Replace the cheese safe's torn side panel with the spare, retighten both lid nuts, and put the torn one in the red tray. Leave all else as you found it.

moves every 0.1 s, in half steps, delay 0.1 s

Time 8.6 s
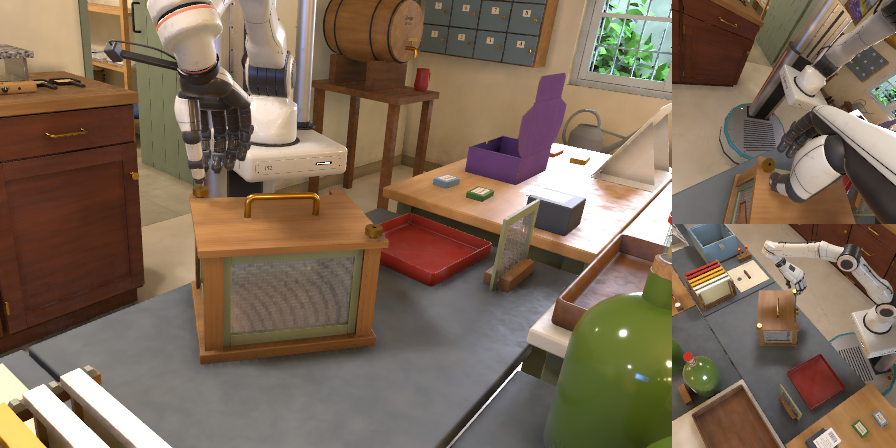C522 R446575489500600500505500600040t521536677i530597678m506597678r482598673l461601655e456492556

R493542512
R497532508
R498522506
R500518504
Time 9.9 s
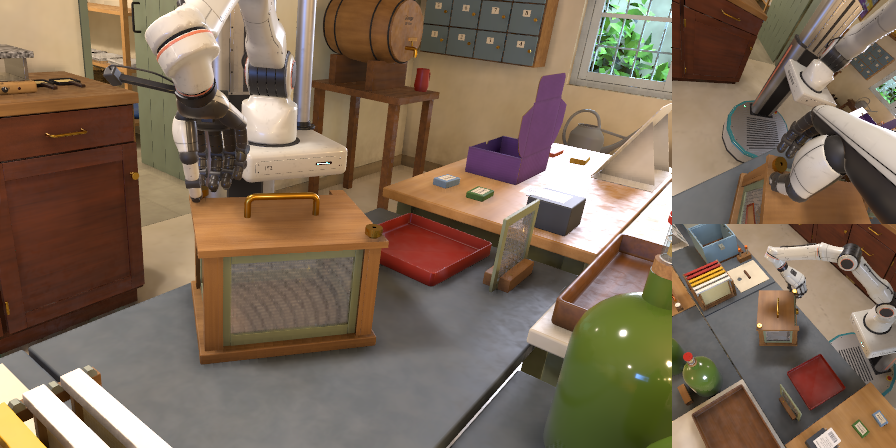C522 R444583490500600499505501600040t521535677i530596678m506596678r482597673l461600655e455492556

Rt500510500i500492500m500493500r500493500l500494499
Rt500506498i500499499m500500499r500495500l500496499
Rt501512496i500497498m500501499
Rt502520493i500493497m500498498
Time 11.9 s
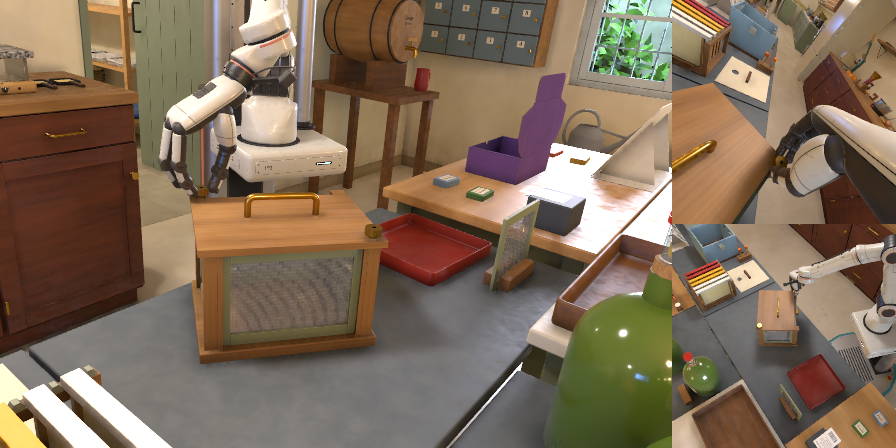C522 R446583489500600501420500440018t523547676i530587678m505585677r482583673l461585655e463464599

R499498508498436498500
R499498508498448498500
R500498506498460498500
R500496506498466498500i498486496m500494498
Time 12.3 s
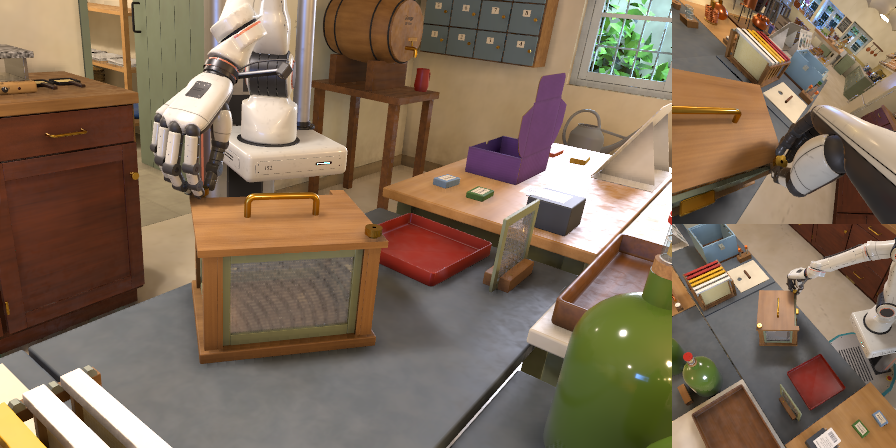C522 R446583490499600501459501409018t522548676i531588678m506587677r482583673l461585655e460462608

R500496506498470498500
R500498504498474498500
R500498504500476498500
R500496504500478498500
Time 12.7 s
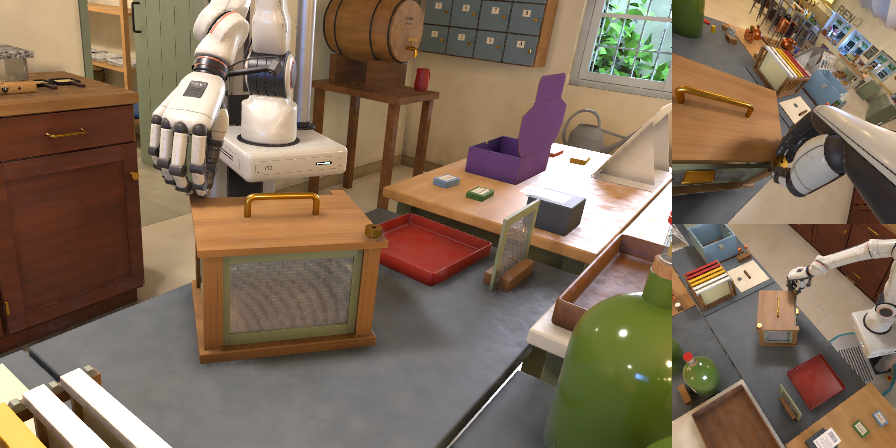C522 R446583490499600500481500402018t521548676i530588678m506587677r482583673l461585655e459462609

R500498504500478498500
R500498504500476498500
R500496504500472498500
R500496504500468498500
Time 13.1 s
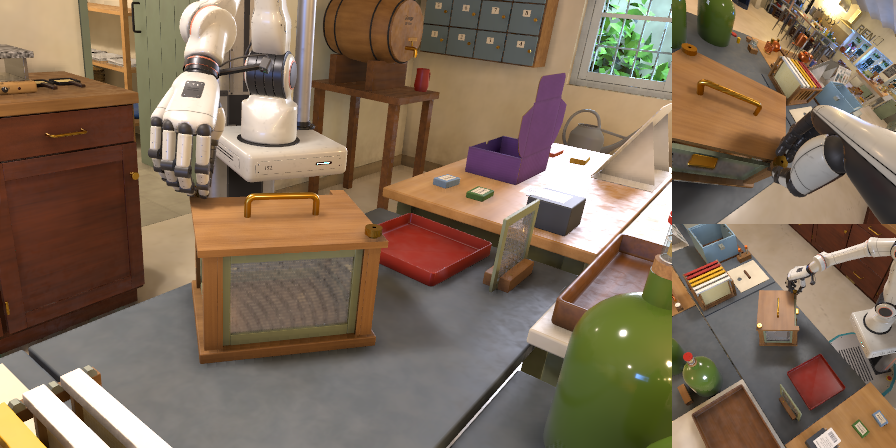C522 R446583490499600500499500400018t521548676i530588678m506587677r482583673l461585655e458462608

R500496504498464498500
R500496504498456498500
R500496504498448498500t500516495m501493497
R500496502500440498500
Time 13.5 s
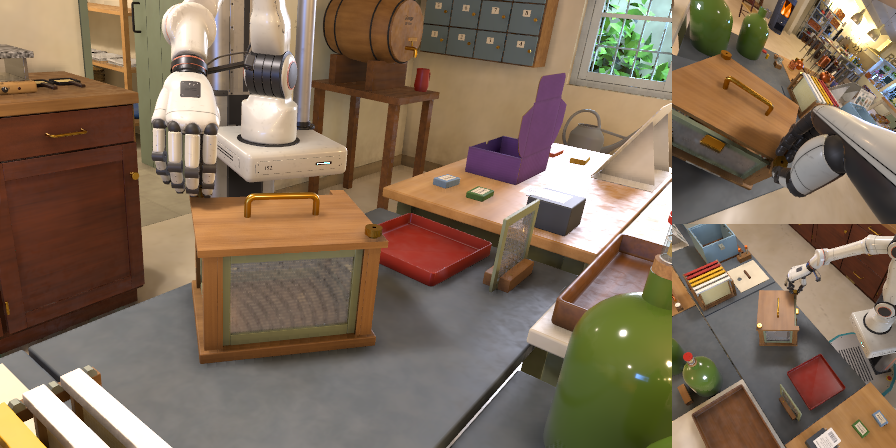C522 R446583491499600500526500404018t521548676i530588678m505587678r482583673l461585655e455463605

R498494502500430498500
R498494502500418498500
R498494502500406498500
R498496502500400498500
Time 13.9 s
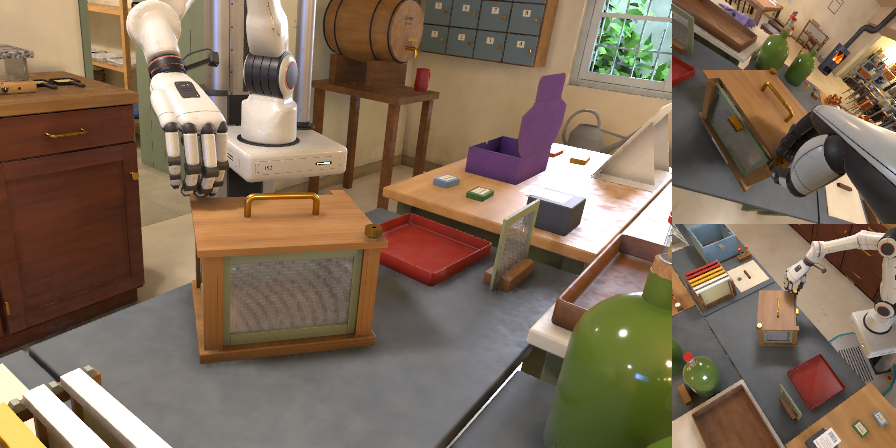C522 R446583491499600499572500430018t520547676i530587678m506587677r482583673l461585655e449467594

R498496502502398496500t501513496i500490497m500495498
R498496502502400498500t500504499i500497499m500498499
R500496502502406498500t500499500i500501500m500501500r500501500
R500496502504440500500t500499500i500502500m500502500r500502500l500502500
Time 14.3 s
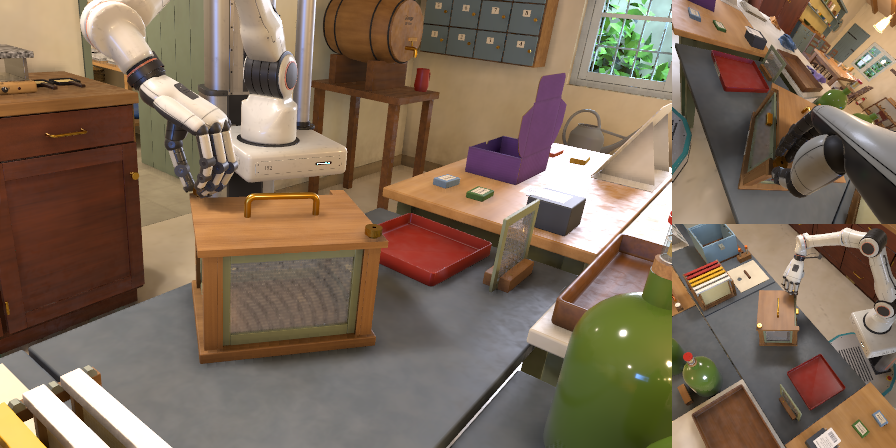C522 R445583491500600498600500500019t520546676i530587678m506587677r482583673l461585655e443477575

Rt500499500i500503500m500503500r500503500l500503500
Rt500498500i500503500m500503500r500503500l500503500
Rt500494500i500505500m500505500r500507500l500507500
Rt500491500i500508500m500508500r500513500l500513500
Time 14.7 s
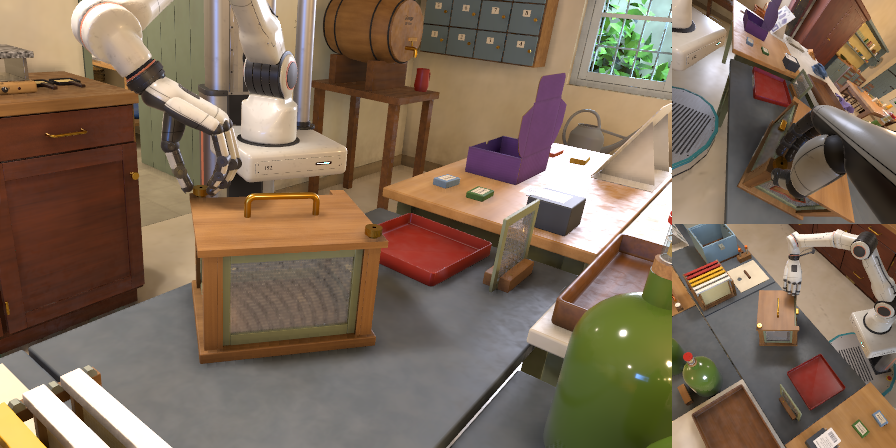C522 R444583491500600500597500526024t520544676i530590678m506590677r482586673l461588655e443482569

R502498502500500500500t501493500i500507500
Rt501496500l500507500
R500498502500504500500
R502498502500540500500
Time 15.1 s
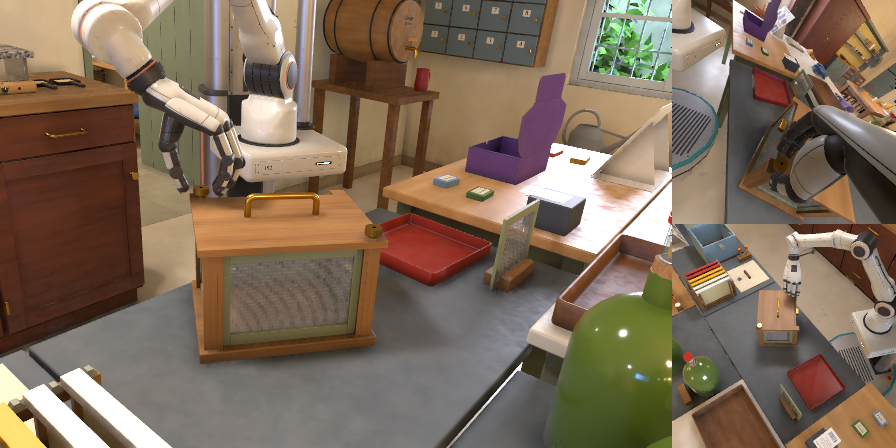C522 R445583491500600500597500526041t521536676i530598678m506597677r482598673l461601655e443482568

R504498502500582500500
R504494504500602500500m500501500
R504492504498606500500
R504494502498602502500
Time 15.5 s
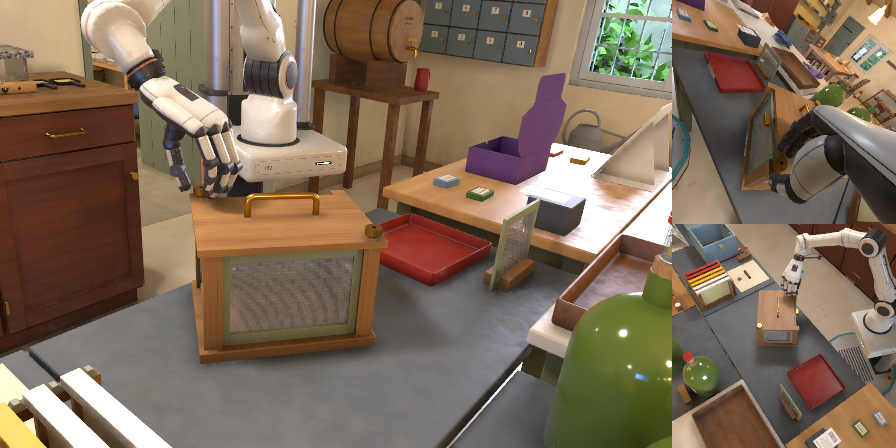C522 R445583491500600502597501475041t521535676i530598678m506598677r482599673l461601655e444474579

R502496504498598502500
R502496504496586502500
R502496502496572502500
R502498502498564504500
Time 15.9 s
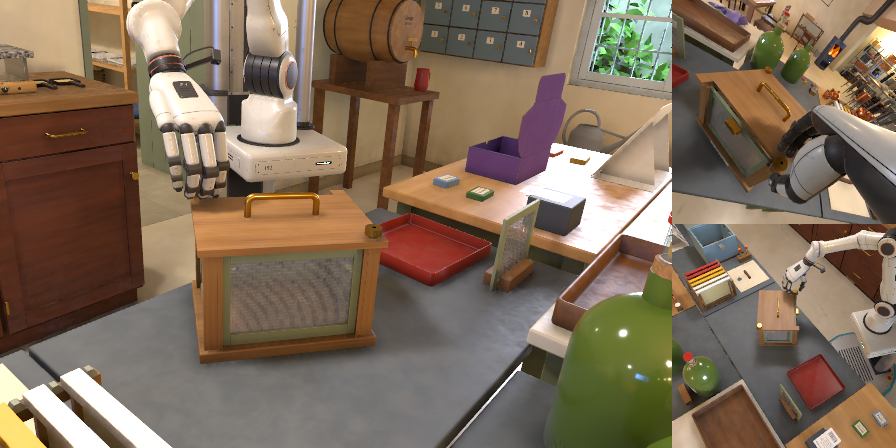C522 R446583491501600502555501417042t521535676i530598678m506599678r482599673l461601655e451465597

R504498502500554504500
R504498502498544502500
R502498500498538502500
R502498502500532502500
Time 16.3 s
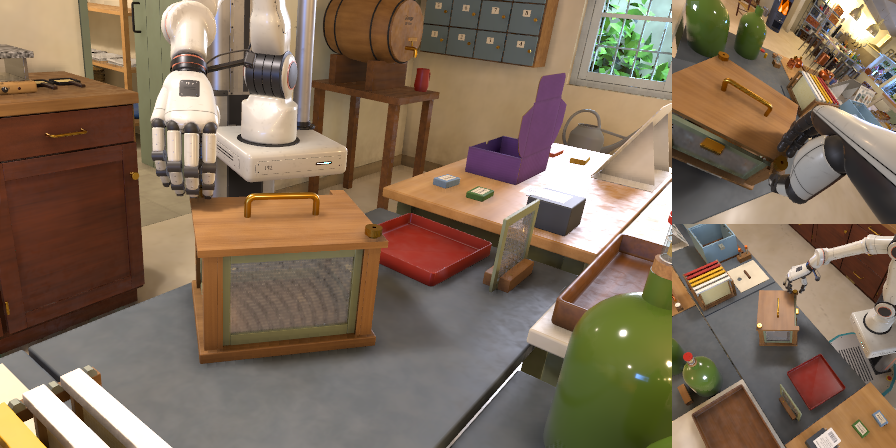C522 R446582491501600501516501401042t521535676i530598678m506599678r482599673l461601655e456463606

R500498500500528504500
R500500500500526504500
R502498500500524502500
R500498500500522502500
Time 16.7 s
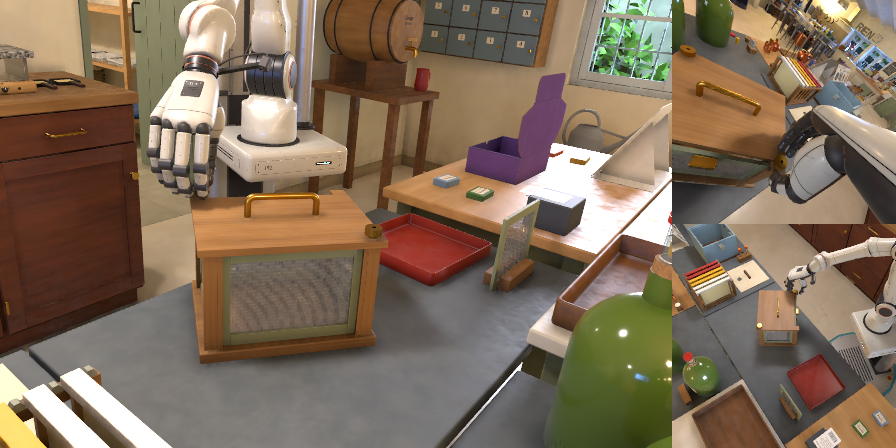C522 R446583491501600500493500400042t521535676i530598678m506599678r482599673l461601655e458462608

R500498500500524502500
R500500500500526502500
R500500502502526502500
R500500502502530500500
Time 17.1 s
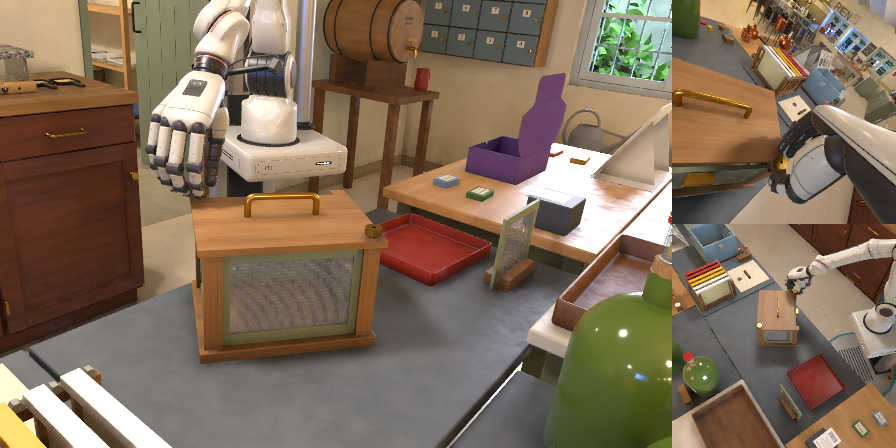C522 R446582490500600500474500403042t521535676i530598678m506599678r482599673l461601655e459462609

R500498500500534500500
R500498500500542502500
R500498498502552502500
R500500498502560502500
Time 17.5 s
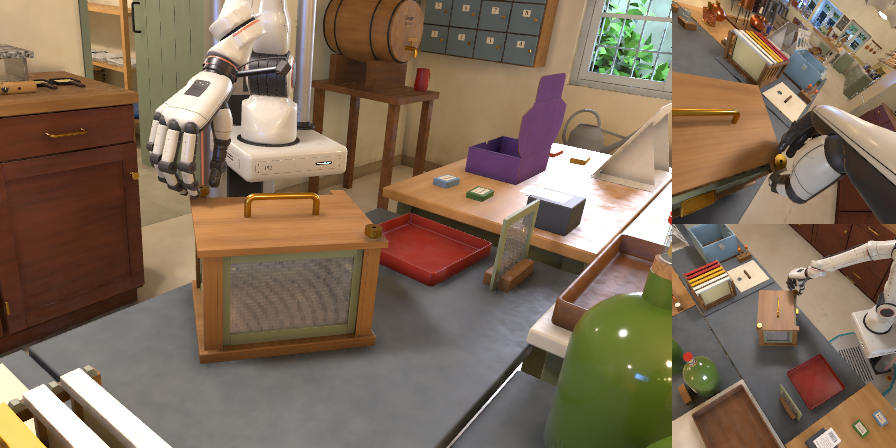C522 R446582490501600500450500414042t521535676i530598678m506599678r482599673l461601655e460462608

R500502500502570502500
R500500500502584502500
R502500498502594502500
R502502500504600502500
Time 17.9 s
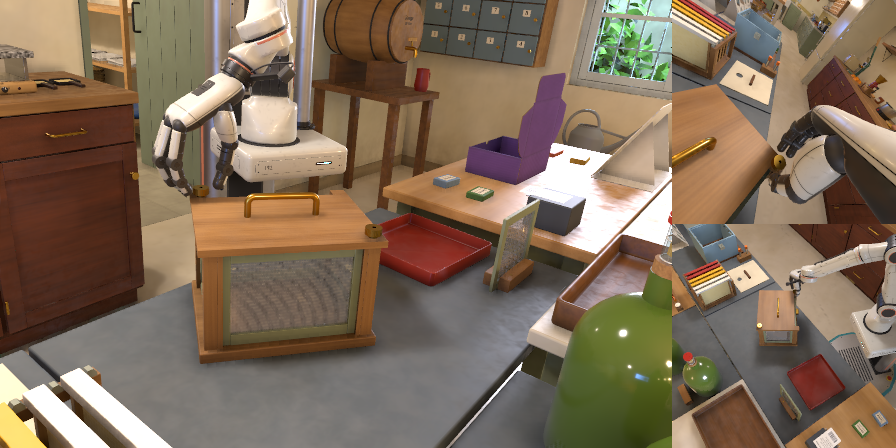C522 R446582490501600499412500452042t521535676i530598678m506599678r482599673l461601655e463465598

R500504502504602500500
R500504502504602498500
R500504502504604498500
R500504502504604498500
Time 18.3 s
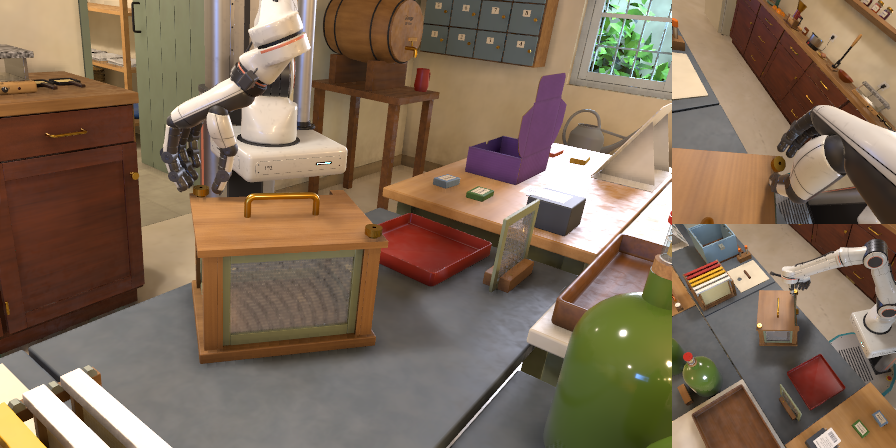C522 R445581489500600498404500527042t521535676i530598678m506599678r482599673l461601655e466473578

R500502502504606498500
R500502502504606496500
R500502504502606496500t500504500i500496500m500496500r500496500l500496500
R500502504502606496500t500503499i500498499m500499500
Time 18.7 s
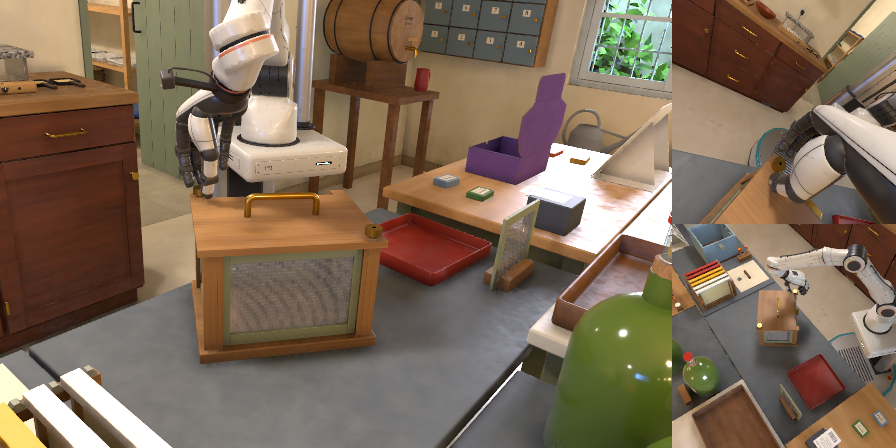C522 R444582489498600499453500588042t521535676i530598678m506599678r482599673l461601655e462487561

R500502504500606496500t500501500i500499500r500499500l500499500
R500502504500602496500t500504500i500495500m500496500r500495500l500496500
R502498506500588496500t500509501i500490501m500489501r500495500l500491500
R502496504498552494500t500510500i500489500m500489500r500495500l500490500
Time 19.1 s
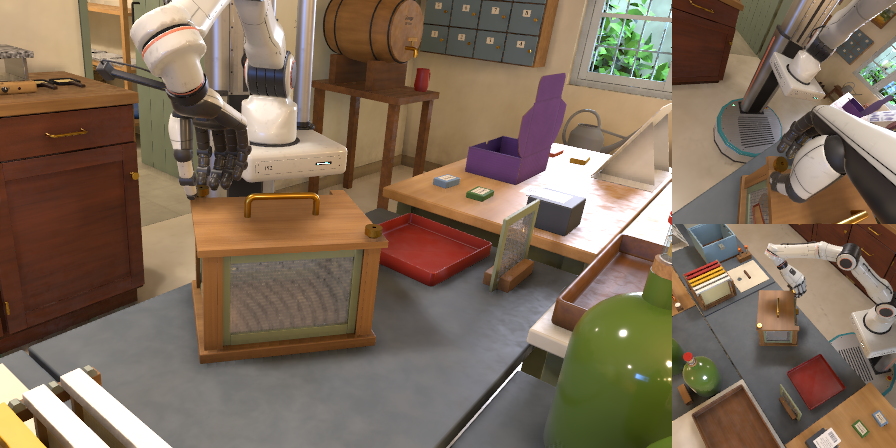C522 R444583490498600501530500595036t521538676i530595678m506596678r482595673l461598655e452493555

Rt500504499i500497499m500499499r500494500l500495500
Rt501510497i500496498m500500499r500494500l500498500
Rt501517494i499494497m500499498
R502498502498486500500t501512497i500496499
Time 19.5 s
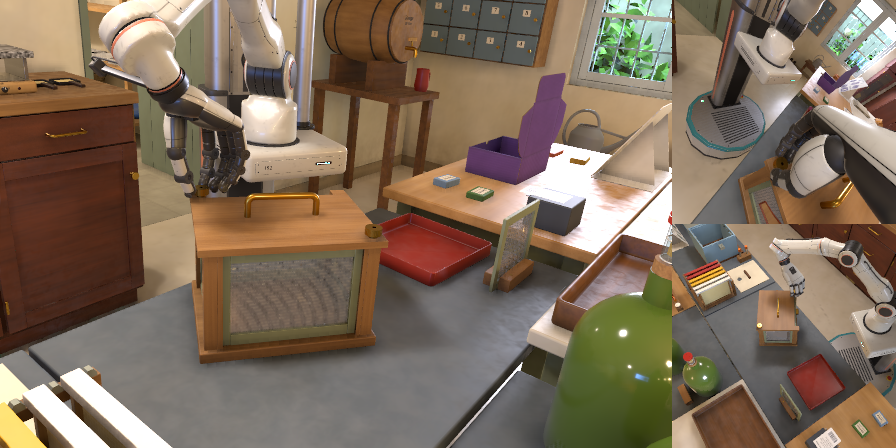C522 R444583490500600500551500586022t522544676i530586677m506589677r482587673l461589655e448492557

R504498502498450500500t501512497i500496499
R506498500498416498500t501513496i500494498
R508498501500400500500t500515496
R508498503500394502500
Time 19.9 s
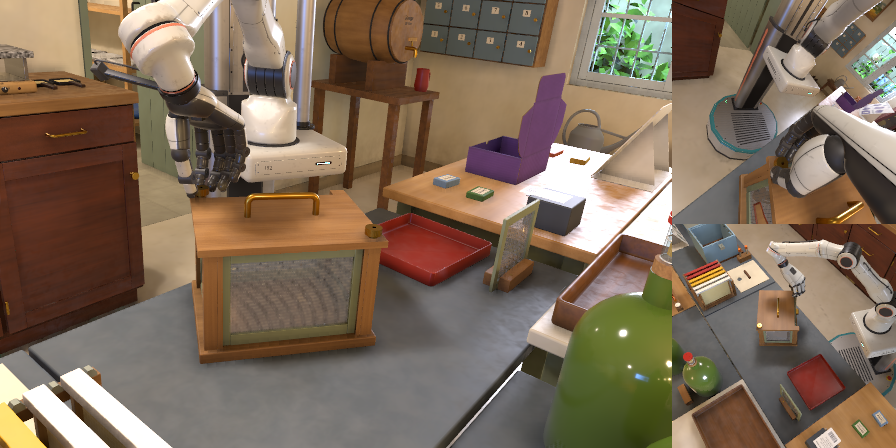C522 R444583490501600499519501598019t523547676i530585677m506588676r482585673l461588655e453493555

R508498505500396502500t499515496i499493498m500497500r500499500l500498500
R508500505500394500500t498515495i499492498
R506500504500396500500
R506498506500396502500
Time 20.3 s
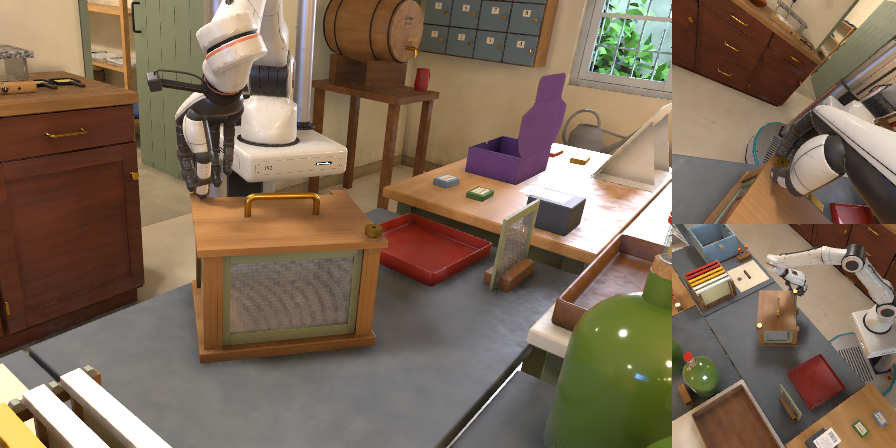C522 R444583489501600499443501582018t524547676i530585677m505587677r482584673l461587655e463485562

R508498507500394502500
R505500508500394502500
R503500508498396500500
R503498510498398500500
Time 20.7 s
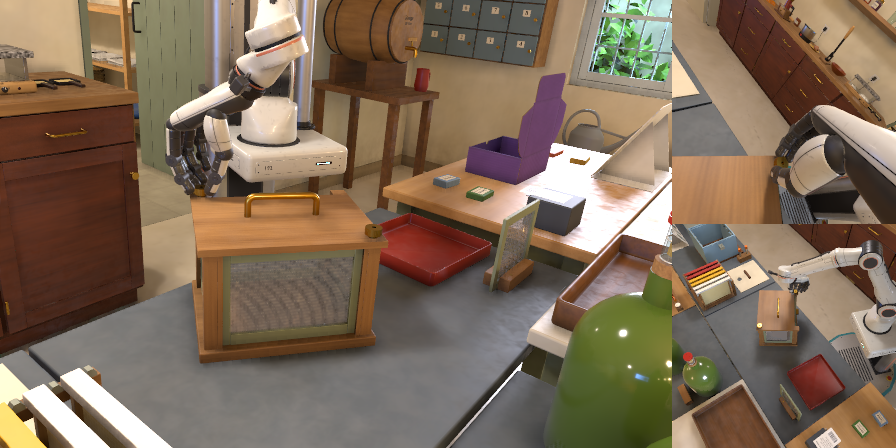C522 R445582488500600500401500516018t524547676i530585677m505587677r482584673l461586655e466473579

R501498510498400500500
R499500510498404500500
R499500510498412498500
R497498510498416498500t497515495
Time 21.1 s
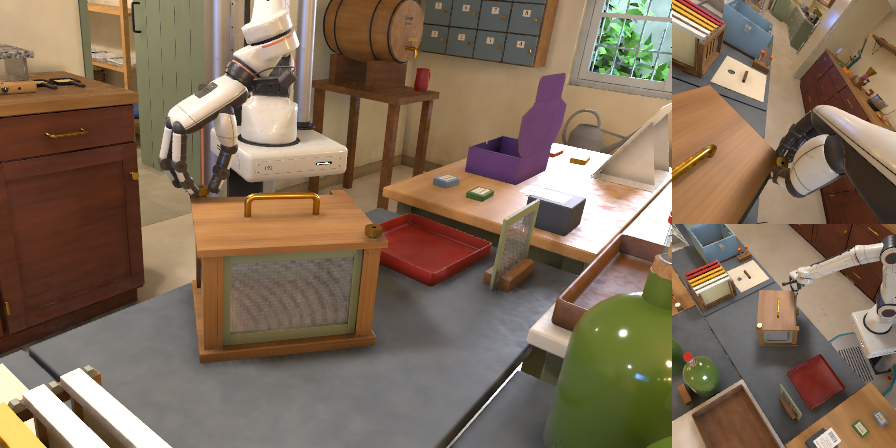C522 R447583489500600500417500444018t524547676i530585677m505587677r482584673l461586655e463465598

R497500508498430498500
R495500508498448498500
R496498506498458498500
R496498506498466498500t497514496m501496499
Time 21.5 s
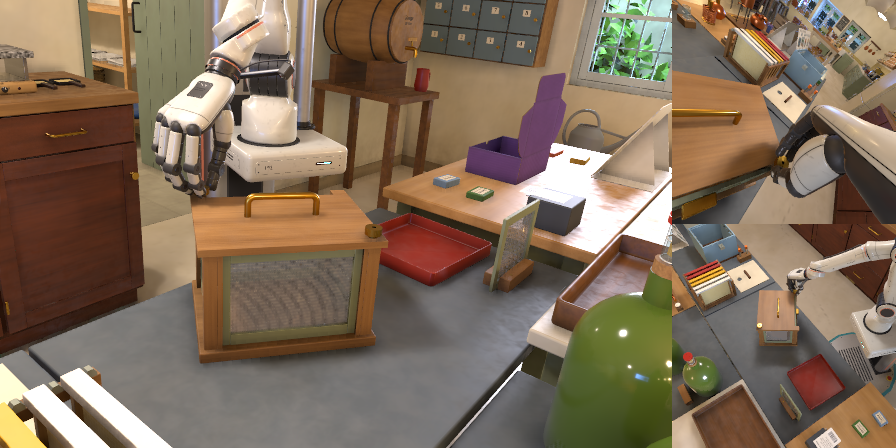C522 R447583490500600501457500410018t523548675i530586677m505588677r482584673l461586655e460462608

R496500504500472498500
R496500504500474498500
R496498504500476498500
R496498504500478500500
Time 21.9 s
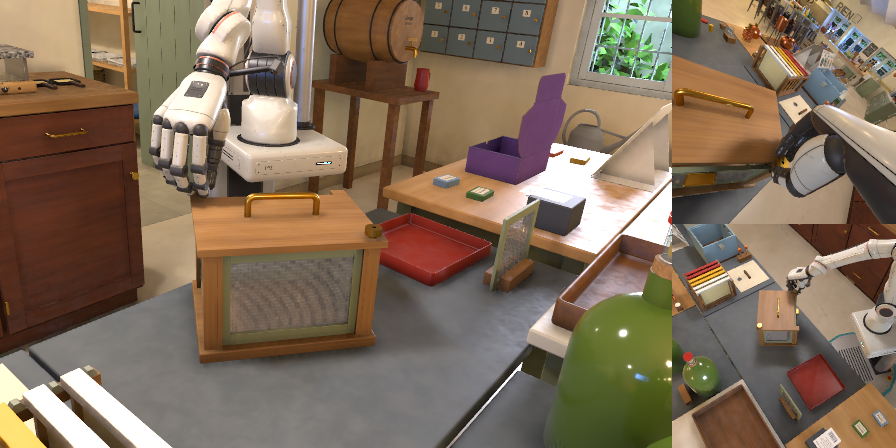C522 R447583490500600500480500402018t522548676i530586677m506588677r482584673l461586655e459462609

R496500502500476500500
R496498502498474498500
R496498502498474498500
R496498502500470498500
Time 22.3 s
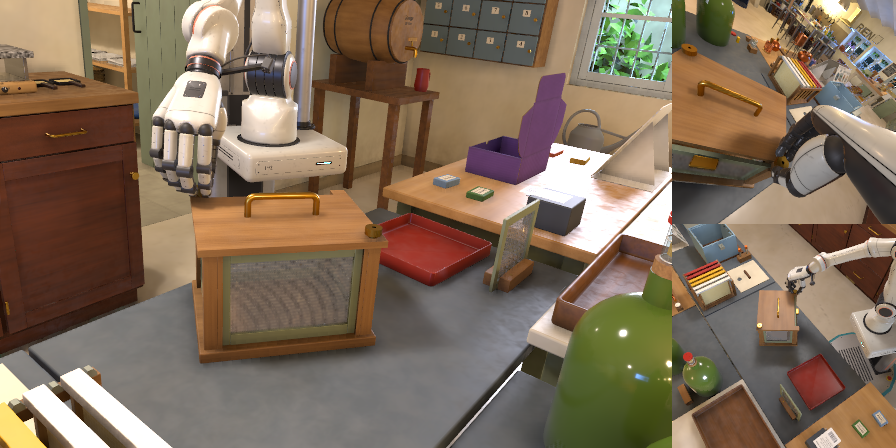C522 R447583491499600500498500400018t522548676i530586678m506588678r482584673l461586655e458462608

R496498502500464498500
R496498500498460498500
R496498500498454498500
R496496500498444498500
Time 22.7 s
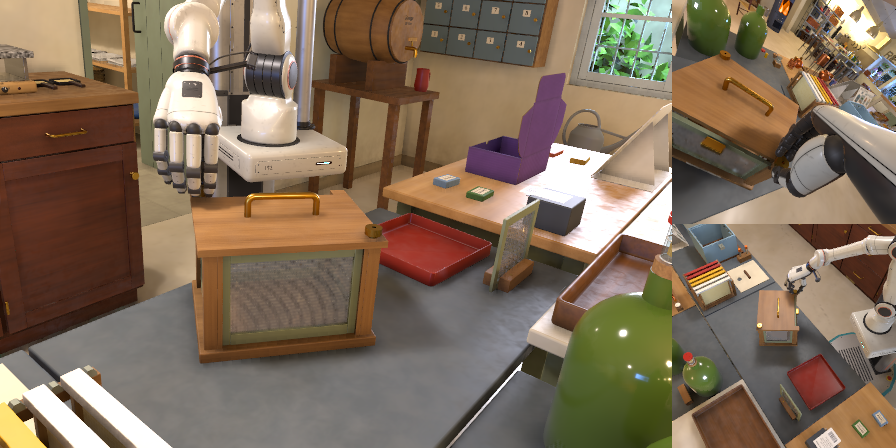C522 R447583491499600500524500403018t521548676i530585677m506588678r482584673l461586655e456463605

R494496498498436498500
R494498498500422498500
R496496498500410498500
R496496496500402498500
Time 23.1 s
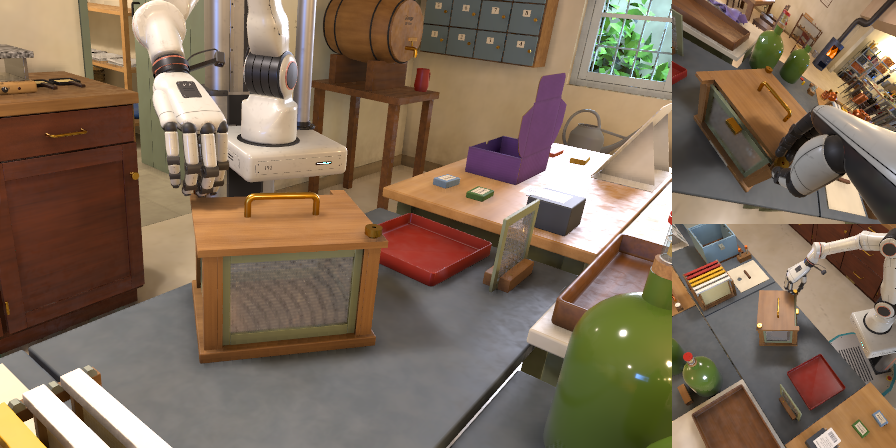C522 R446583492499600500567500426018t521547676i530585677m506588678r482584673l461586655e450466595

R496498496500398498500t500513496i500493498m500496498
R498498496500394498500t500506498i500497499m500498499
R500498496502398498500t500499500i500501500m500501500
R500498496504426498500r500501500l500501500
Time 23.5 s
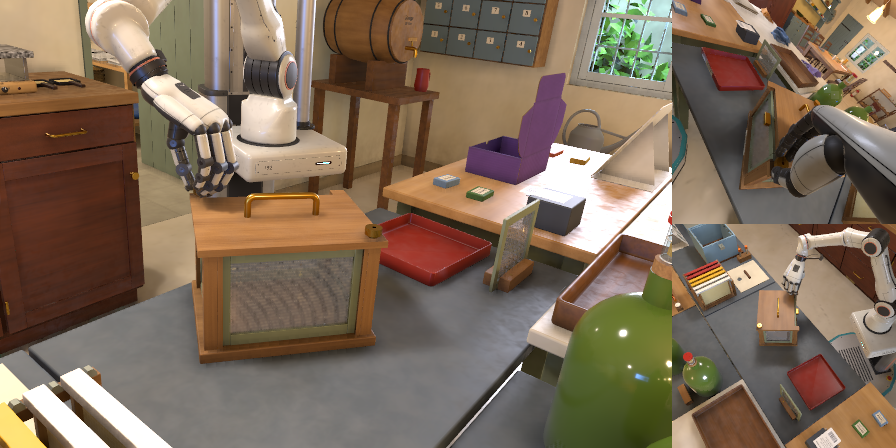C522 R445583492499600498600501493019t522547676i530585677m506588677r482584673l461586655e444476577

R502498496504472498500t499499500i500502500m500503500r500502500l500502500
Rt499499500i500502500m500503500r500503500l500503500
Rt499497500i500504500m500504500r500505500l500505500
Rt499491500i500510500m500508500r500513500l500513500
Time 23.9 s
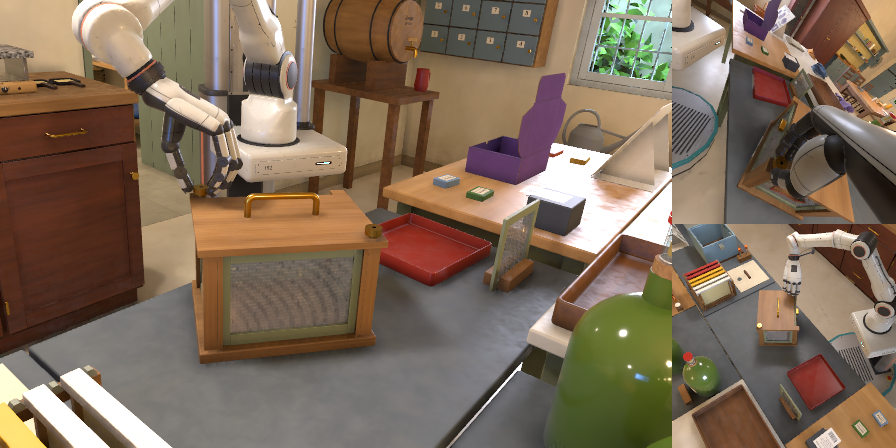C522 R445583491500600500597500526024t522544676i530588678m506591677r482586673l461588655e443482569

R502498502500500500500t499489499m500506500l500512500
R500498502t500494500
hold
R500498502500512500500
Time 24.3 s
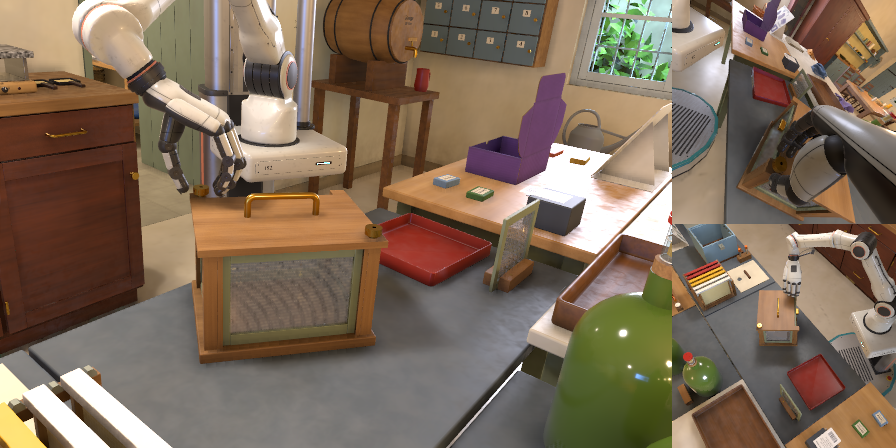C522 R445583491500600500597500526042t521534676i530597678m506598677r482598673l461601655e443482568

R502496502500552500500
R502494504500590500500
R502492506500606500500
R502494506498606502500
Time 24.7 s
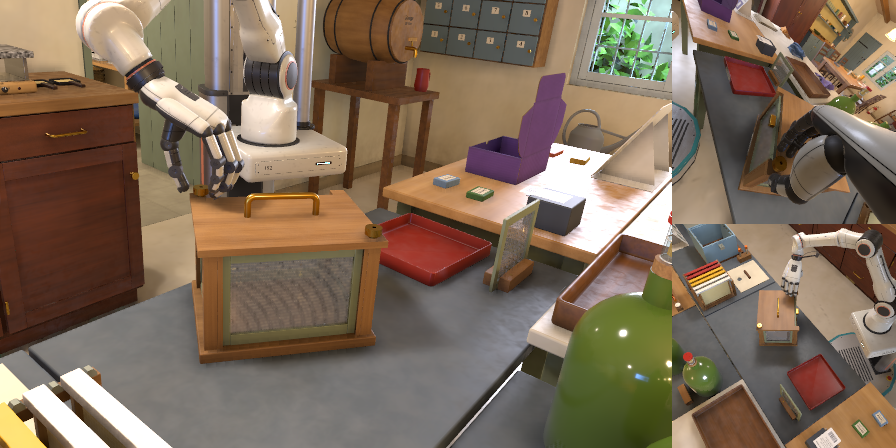C522 R445583491500600501599500490042t521534676i530598678m506598677r482599673l461601655e443477576

R504494504498604502500
R504496502498598502500
R502496502496582502500
R502498502496568502500
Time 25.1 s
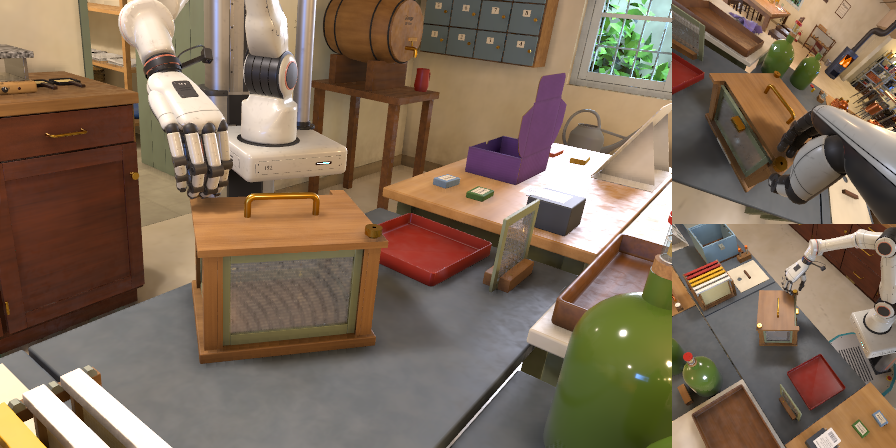C522 R446582491500600502563502423042t521534676i530598678m506598677r482599673l461601655e450466595

R502498502498562502500
R504498502500550504500
R504498502500540504500
R502498502498536504500
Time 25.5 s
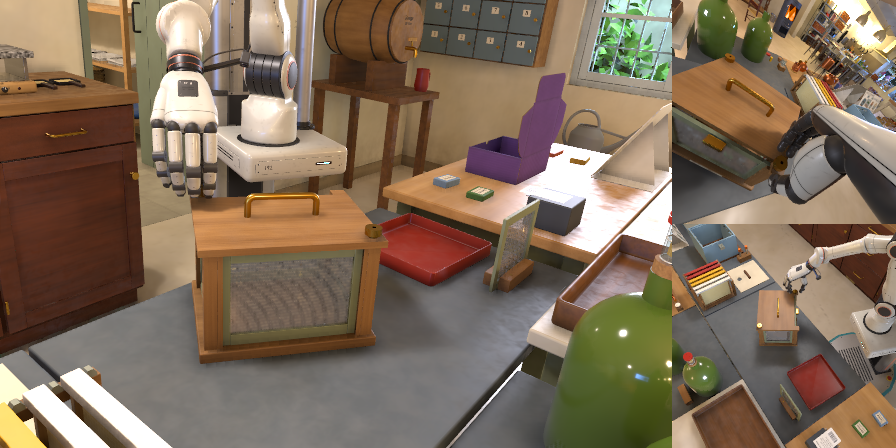C522 R446582491501600501521501402042t521534676i530598678m506598677r482599673l461601655e456463605

R500498502498532502500
R502498500500528502500
R502500500500526502500
R502498500500524502500
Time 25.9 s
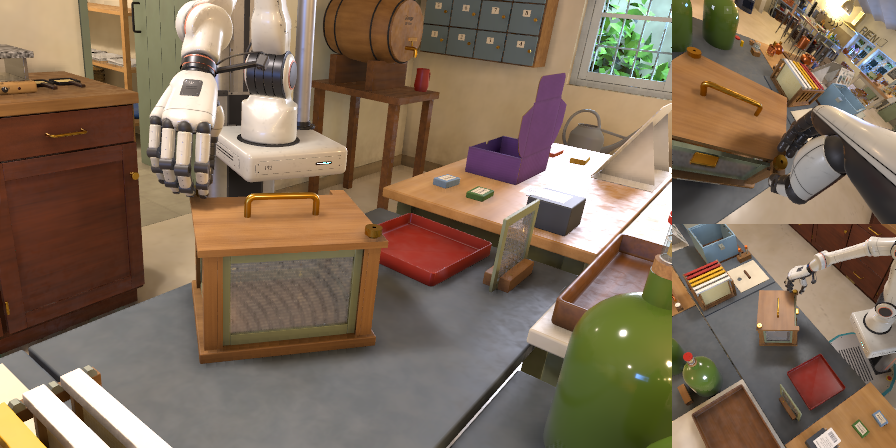C522 R446582491501600501496501400042t521534676i530598678m506598677r482599673l461601655e458462608

R500498502500524502500
R500500500502524502500
R500500500502526502500
R500500500500528502500
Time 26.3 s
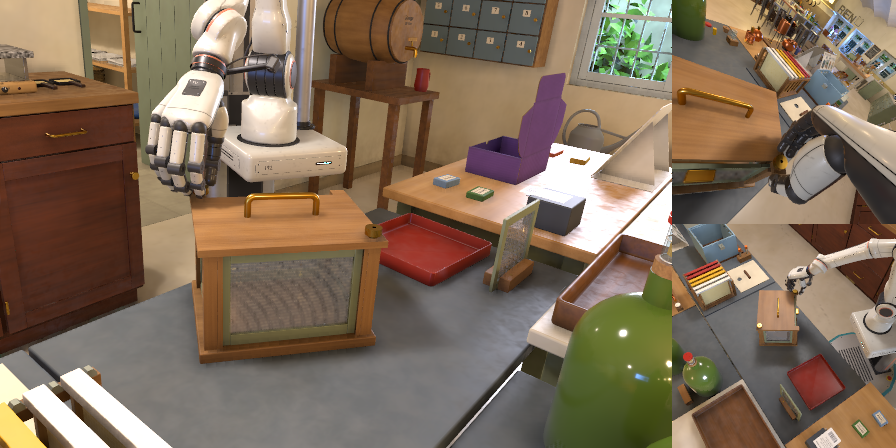C522 R446582490501600500477500403042t521534676i530598678m506598677r482599673l461601655e459462609

R500498500500532502500
R500498500500536502500
R500500500502546502500
R500500500502556502500
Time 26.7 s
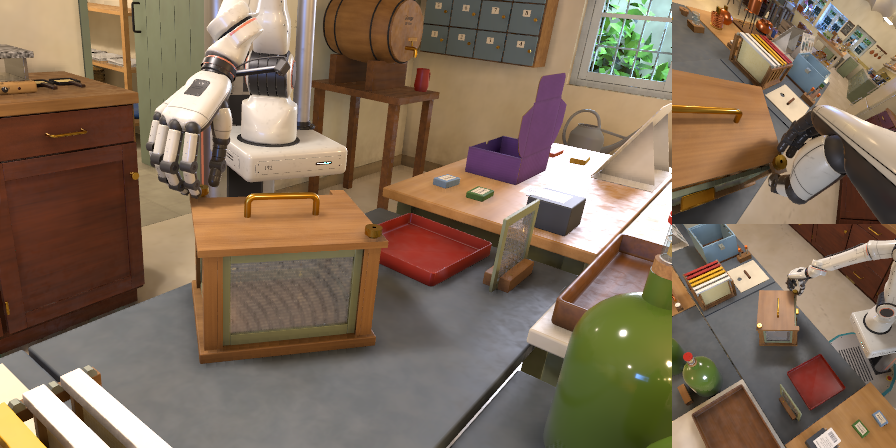C522 R446582490501600500455500411042t521534676i530598678m506598677r482599673l461601655e460462608

R500500498502564502500
R500500498502576502500
R500502500502588502500
R500502500502596502500
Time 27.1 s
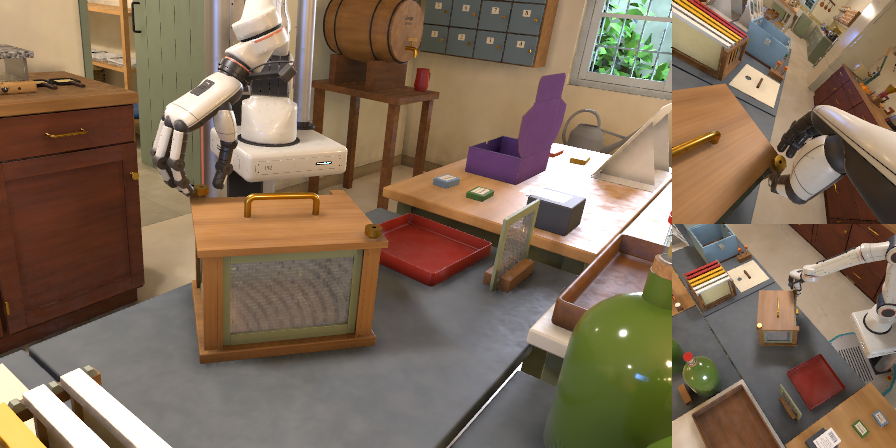C522 R446582489501600499418500443042t521534676i530598678m506598677r482599673l461601655e462464600

R500502500504600502500
R502502502506604500500
R502504502504604498500
R500504502504606498500
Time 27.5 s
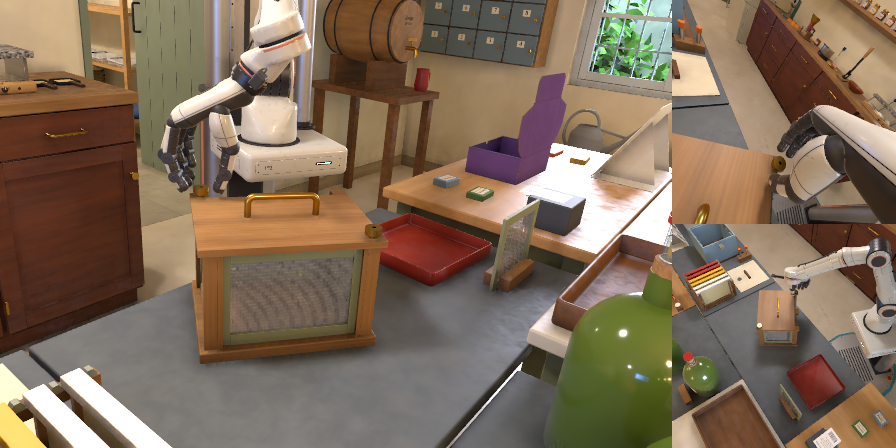C522 R445581489499600499401500515042t521534676i530598678m506598677r482599673l461601655e466472581

R498502502504606498500
R500502502504604498500
R500502504502606496500t500501500r500499500l500499500
R500504504502606496500i500501500m500501500r500496500l500496500
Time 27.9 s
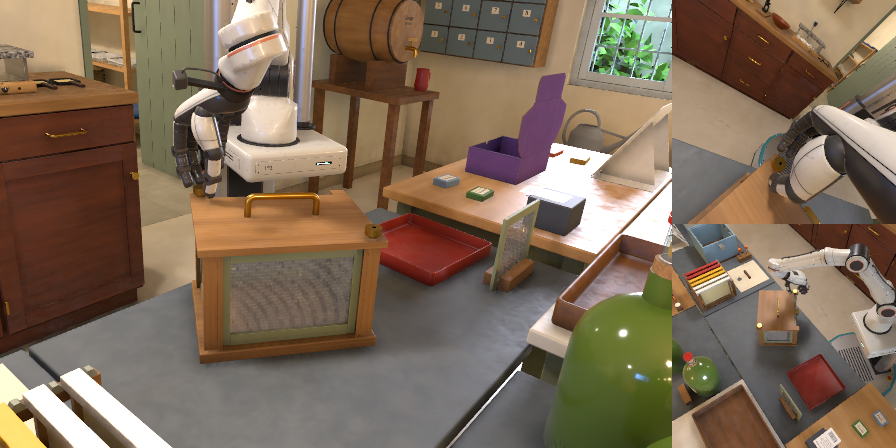C522 R444581489498600499443500582042t521534676i530598678m506598677r482599673l461601655e463485563

R500502504502606496500t500506499i500499500m500499500r500495500l500495500
R502502504500602496500t500503500i500498500m500497500r500497500l500497500
R502500504498596496500t500507500i500492500m500492500r500495500l500494500
R504498504500576496500t500509501i500490501m500489501r500495500
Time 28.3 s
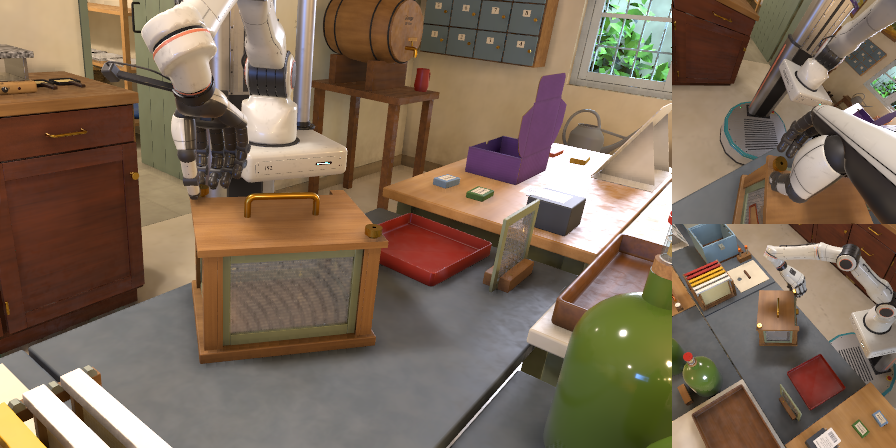C522 R444582490498600500519500598037t521538676i530597678m506597677r482594673l461597655e453493555

R502498502500538494500t500509500i500489500m500490500r500495500l500495500
Rt500504499i500499499m500500499r500496500l500497500
Rt501509496i499499498m500501498
R504498502498498498500t502516494i499496497m500500498
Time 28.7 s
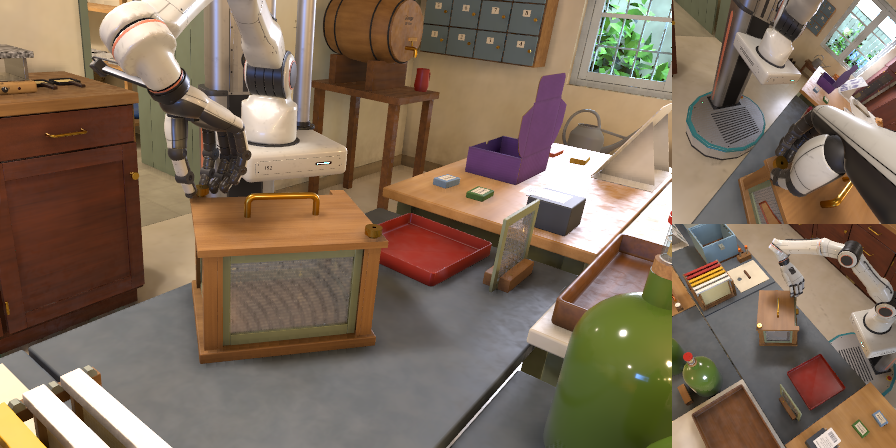C522 R444583490499600501552499586022t521544677i530587678m506587678r482588673l461591655e448493556

R504498502498476500500
R504496504498438500500t501515496i500494499m500497500r500499500l500498500
R504496504498408498500
R504496504500398500500i500494499
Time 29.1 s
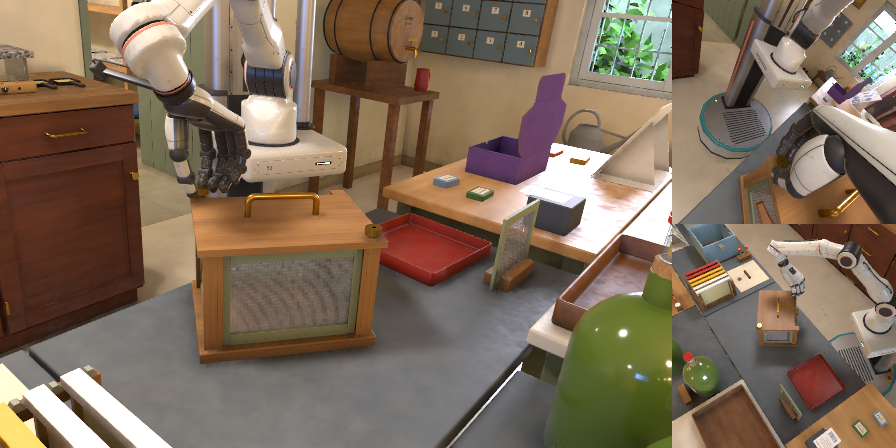C522 R444583490500600500531500595020t522547675i530588677m506588676r482587673l461590655e451493555

R504498502500394502500t500516496i500493498m500497499r500498500l500499500
R506498502500396502500l500499500
R506498504500394500500m500497499
R504498504500396500500
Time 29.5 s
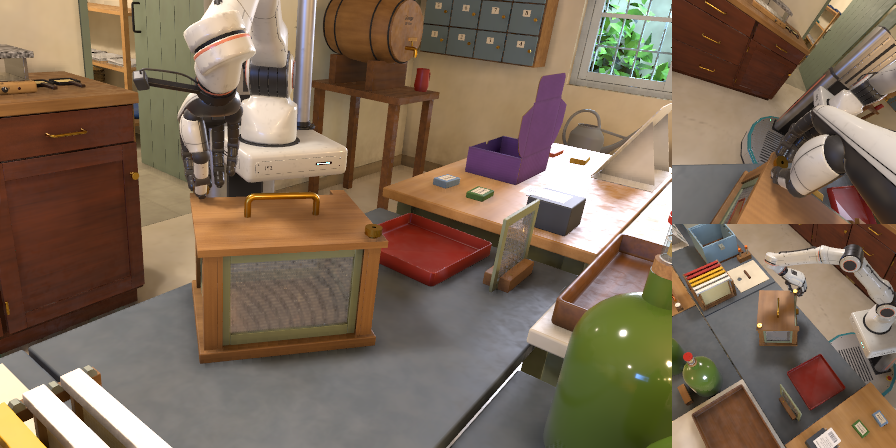C522 R444582489501600499455501589019t523547676i530587677m506587677r482585673l461588655e461487560

R504498506500394502500t499516495
R504498506498394502500
R504498506498394500500
R501498508498396500500
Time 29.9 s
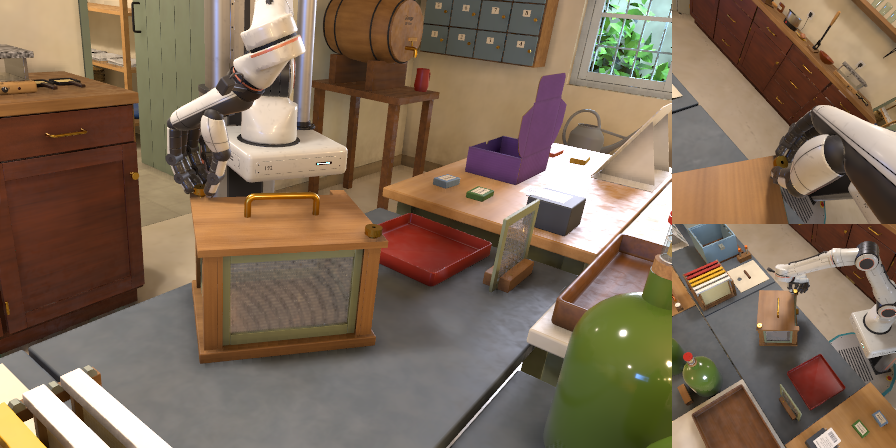C522 R445582489501600500405500530019t523547676i530587677m506587677r482584673l461588655e466475576

R501498508498398500500
R501498508498402500500
R500498506498406500500
R499498508498412500500
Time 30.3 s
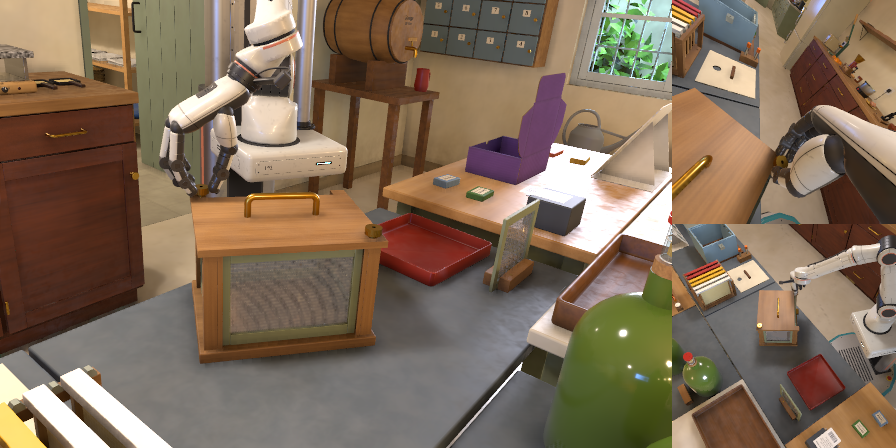C522 R446583489500600501411501454018t523547676i530587677m506587677r482584673l461587655e464465596

R497498508498420498500
R498498506498436498500t498515496i499492498m501495499r500499500l500499500
R498498504498450498500
R498498504498460498500
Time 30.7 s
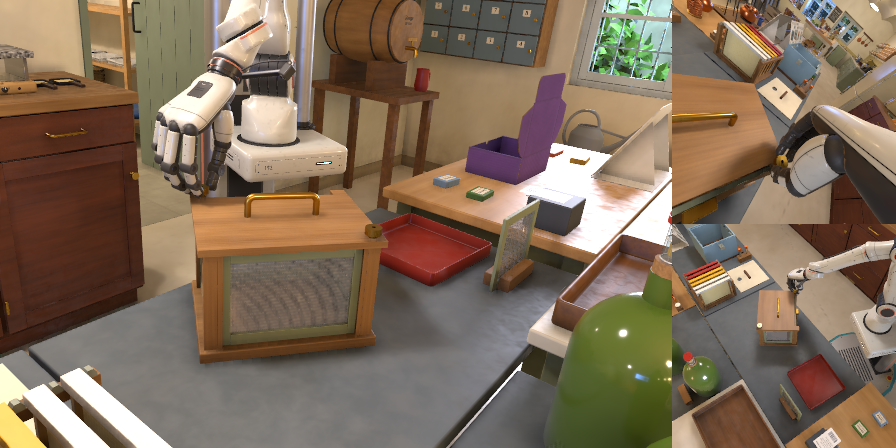C522 R447583490500600501452501412018t523548676i530588677m506588677r482584673l461587655e460463607

R498498504498468498500
R498498504498472498500
R498498502498474498500
R498498502498476498500
